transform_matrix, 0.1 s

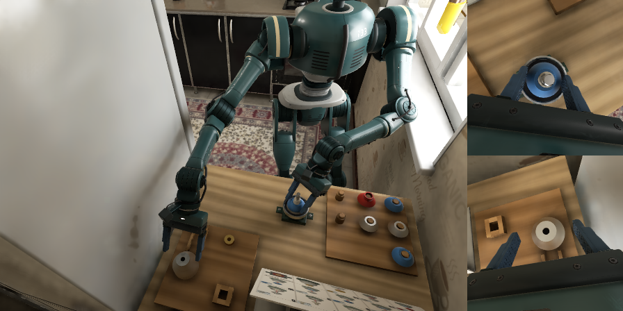R 660 -558 100, 58 -22 -79, -35 -94 0, 88. L 515 -201 66, 29 -44 -85, -86 -52 -3, 57. Base. Camera 987 -394 820, -68 0 -73, 6 100 -6
right matrix: 0.736 -0.353 0.578 0.660 -0.276 -0.936 -0.220 -0.558 0.618 0.003 -0.786 0.100; gripper: 0.088
left matrix: 0.425 -0.856 0.293 0.515 -0.734 -0.515 -0.442 -0.201 0.530 -0.028 -0.848 0.066; gripper: 0.057
base: 0.000 0.000 0.000

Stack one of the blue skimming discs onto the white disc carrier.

left matrix: 0.425 -0.856 0.294 0.515 -0.734 -0.516 -0.442 -0.201 0.530 -0.028 -0.848 0.065; gripper: 0.070
